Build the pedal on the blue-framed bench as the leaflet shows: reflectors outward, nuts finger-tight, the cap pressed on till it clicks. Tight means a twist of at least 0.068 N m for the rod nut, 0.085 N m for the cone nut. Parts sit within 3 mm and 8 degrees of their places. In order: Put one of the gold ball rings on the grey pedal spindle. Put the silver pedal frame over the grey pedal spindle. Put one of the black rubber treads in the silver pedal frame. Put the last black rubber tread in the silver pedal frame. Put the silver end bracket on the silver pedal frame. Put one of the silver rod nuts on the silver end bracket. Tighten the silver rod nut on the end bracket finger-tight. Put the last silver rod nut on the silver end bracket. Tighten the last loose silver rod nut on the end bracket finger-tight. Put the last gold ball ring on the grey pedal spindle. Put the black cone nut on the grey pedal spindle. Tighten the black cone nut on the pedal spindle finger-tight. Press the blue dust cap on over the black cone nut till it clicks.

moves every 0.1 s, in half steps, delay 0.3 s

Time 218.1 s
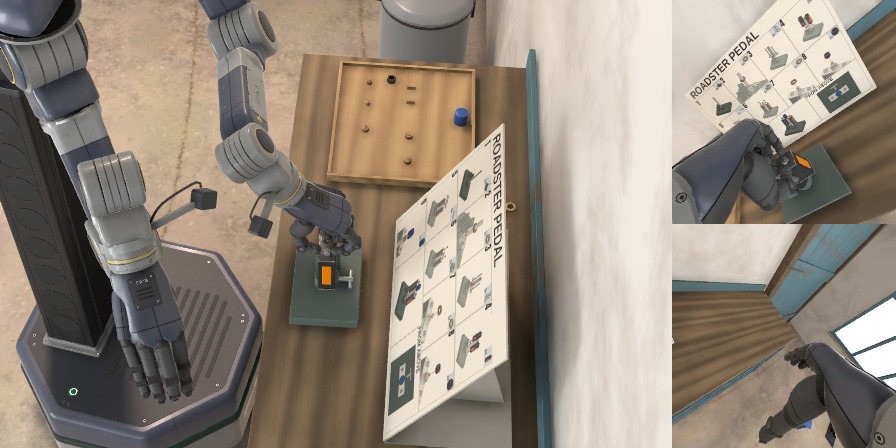C552 R452805433500600500536500407096t515488623i521606624m504606625r487607622l472604602e429821489 L501850505500600500400500505005t517468606i518438608m506457574r490460566l478461559e466812584

L495500490
L497498486i500502499
L493498484
L489500487i500503499
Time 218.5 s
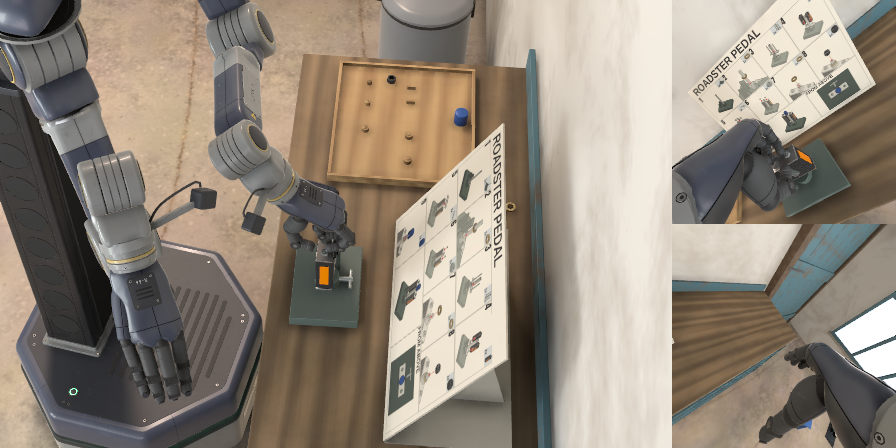C552 R452805433500600500536500407096t515488623i521606624m504606625r487607622l472604602e429821489 L499850505500600500400500505006t517468606i518437608m506457574r490460566l478461559e466812584

L489500489i500504499
L496500492i500506498
L510498497i500504499
L524498501i500501500
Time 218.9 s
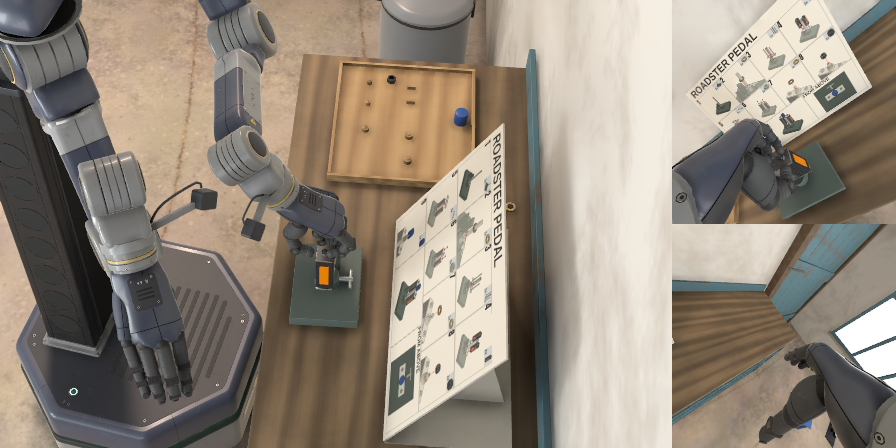C552 R453805433500600500536500407096t515488623i521606624m504606625r487607622l472604602e429821489 L498850502500600500400500505007t517468606i517435609m506457574r490460566l478461559e466810582

L532500504i500499500
L525500509i500498500
L513498513
L503498514
